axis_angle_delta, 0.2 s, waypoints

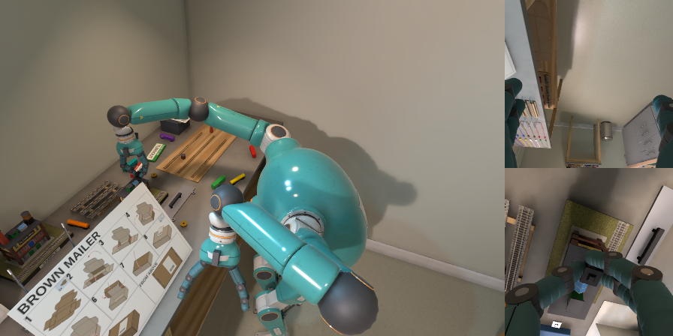R 606 -146 140, -8 2 -100, -100 0 8, 4, tips 0 -12 146, 12 5 146, -12 13 146. L 299 382 207, 12 47 -88, -96 27 1, 126, tips 0 75 145, 12 -74 147, -12 -74 147. Base. Camera 273 717 866, -9 -77 -63, -100 6 6

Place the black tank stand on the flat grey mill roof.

right position: -0.1 0.2 -1.2; rotation: 0.18 -0.09 0.98 0.5; gripper: 0.0; thumb: 0.0 0.2 -0.2; index: 0.0 0.0 0.0; middle: 0.0 -0.2 -0.1
left position: 0.0 0.0 0.0; rotation: -0.30 0.27 0.92 0.3
base: 0.0 0.1 0.0
